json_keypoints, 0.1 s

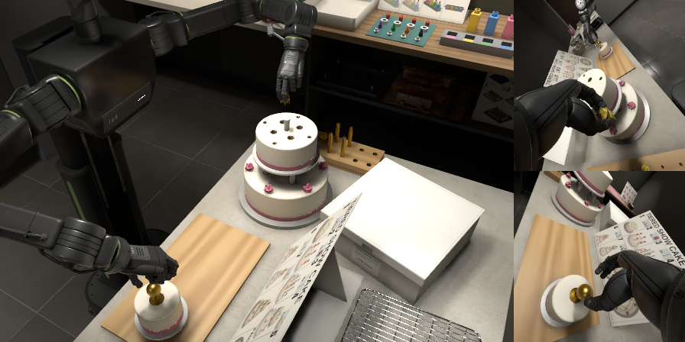R 501 -382 1058, 0 0 -100, 61 79 -1, 44, tips 13 11 104, 20 67 105, 5 68 105, -8 34 56, -18 32 50. L 503 205 1155, 0 0 -100, -22 98 0, 19, tips 12 -23 104, 20 -55 105, 6 -56 106, -8 -36 47, -18 -35 43. Base. Camera 949 -733 1811, -37 64 -67, 88 48 -2
{"right": {"points": [501.0, -381.8, 1177.8, 481.4, -407.6, 1058.0, 520.0, -357.1, 1057.6], "thumb": [12.7, 11.4, 104.4], "index": [19.6, 67.5, 105.1], "middle": [5.2, 67.6, 104.8], "ring": [-8.3, 33.8, 55.6], "little": [-17.9, 32.4, 49.8]}, "left": {"points": [503.1, 204.8, 1275.1, 498.3, 224.0, 1155.1, 506.8, 185.6, 1155.0], "thumb": [12.3, -23.3, 104.3], "index": [19.8, -54.9, 105.3], "middle": [5.6, -55.6, 105.6], "ring": [-8.5, -35.6, 47.1], "little": [-18.0, -34.9, 42.9]}, "base": [0.0, 0.0, 0.000]}

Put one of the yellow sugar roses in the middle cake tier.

{"right": {"points": [501.1, -382.3, 1177.6, 481.4, -407.9, 1057.8, 520.0, -357.5, 1057.5], "thumb": [12.9, 11.5, 104.4], "middle": [5.2, 67.8, 104.8], "ring": [-8.4, 33.9, 55.7], "little": [-17.7, 32.3, 49.7]}, "left": {"points": [546.4, 163.7, 1307.4, 543.3, 175.4, 1187.4, 551.1, 152.1, 1187.5], "thumb": [13.6, -40.7, 98.3], "index": [18.6, -46.0, 102.5], "middle": [4.9, -46.4, 101.4], "ring": [-8.9, -35.1, 47.7], "little": [-17.6, -34.9, 42.8]}, "base": [0.1, 0.1, 0.000]}
